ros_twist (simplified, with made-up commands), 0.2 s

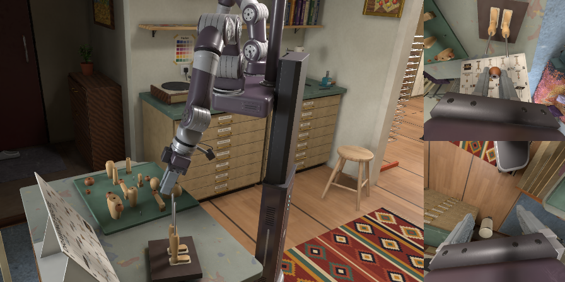R 305 -276 359, 0 0 -100, 0 100 0, 94. L 66 652 280, 32 19 -93, -53 85 -1, 24. Base. Camera -376 1427 799, 34 -86 -39, -92 -38 4

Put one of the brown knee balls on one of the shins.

right_twist: {linear: {x: -0.002, y: 0.000, z: 0.000}, angular: {x: 0.00, y: 0.00, z: 0.00}}
right_gripper: {position: 0.094}
left_twist: {linear: {x: -0.086, y: 0.025, z: -0.002}, angular: {x: 0.00, y: -0.03, z: 0.18}}
left_gripper: {position: 0.019}
cmd_vel: {linear: {x: 0.000, y: 0.000}, angular: {z: 0.00}}
